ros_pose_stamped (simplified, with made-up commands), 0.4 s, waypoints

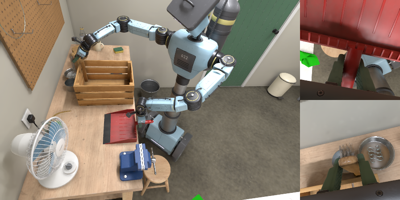R 467 -683 1093, 46 -48 -75, -72 -70 1, 30. L 464 -42 879, 0 0 -100, -71 -71 0, 22. Camera 1022 337 1851, -59 -35 -73, -60 79 11
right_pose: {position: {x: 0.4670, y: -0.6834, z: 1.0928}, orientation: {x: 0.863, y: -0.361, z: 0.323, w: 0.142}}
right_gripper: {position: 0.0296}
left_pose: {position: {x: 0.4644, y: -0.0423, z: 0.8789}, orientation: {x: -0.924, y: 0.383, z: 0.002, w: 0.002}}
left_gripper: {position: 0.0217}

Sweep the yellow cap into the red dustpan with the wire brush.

right_pose: {position: {x: 0.4673, y: -0.6832, z: 1.0891}, orientation: {x: 0.863, y: -0.361, z: 0.323, w: 0.142}}
right_gripper: {position: 0.0002}
left_pose: {position: {x: 0.4650, y: -0.0420, z: 0.8795}, orientation: {x: -0.924, y: 0.382, z: 0.001, w: 0.000}}
left_gripper: {position: 0.0001}
